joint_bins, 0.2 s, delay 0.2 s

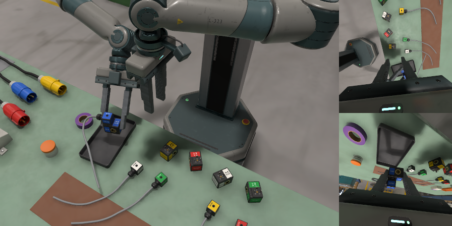R joints 85 37 -103 114 -146 62 -101, 706 -104 102, 68 20 -71, -29 96 0, 50. L joints 98 15 -86 77 95 -97 -32, 681 38 250, 1 0 -100, 100 -8 1, 42. Torso joints 738. Camera 1098 307 784, -57 -31 -76, -47 88 -1

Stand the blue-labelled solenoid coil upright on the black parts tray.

117 127 128 121 118 121 128 79 128 128 128 128 128 128 128 84 128
